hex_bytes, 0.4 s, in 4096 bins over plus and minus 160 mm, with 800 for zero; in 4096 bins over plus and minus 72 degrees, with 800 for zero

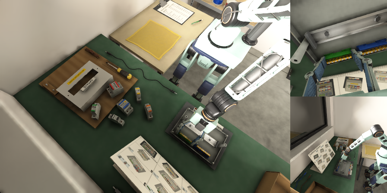R 251 717 114, -26 91 -32, 77 0 -63, 78. Base. Camera 755, 5 91 42, 100 -6 0

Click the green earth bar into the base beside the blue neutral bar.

81880682C80080080051F800800800
